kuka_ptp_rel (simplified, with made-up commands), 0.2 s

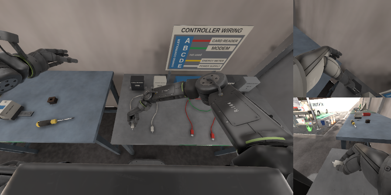R joints 76 8 -123 75 -26 42 134, 346 87 67, -67 3 -74, 11 99 -6, 5, tips 14 27 104, 13 50 106, 5 38 53, -8 35 47, -18 35 43. L joints -10 74 30 141 52 -64 121, 468 294 432, 62 -64 -45, -67 -73 11, 81, tips 13 10 103, 18 -89 104, 3 -89 105, -11 -90 102, -24 -88 86. Torso joints 824. Base. Camera 126 3 663, 57 1 -82, 2 -100 0

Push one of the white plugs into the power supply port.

R: PTP_REL {A1 0.26, A2 0.32, A3 0.45, A4 0.56, A5 -0.64, A6 0.08, A7 0.76}
R: GRIP(0.0)
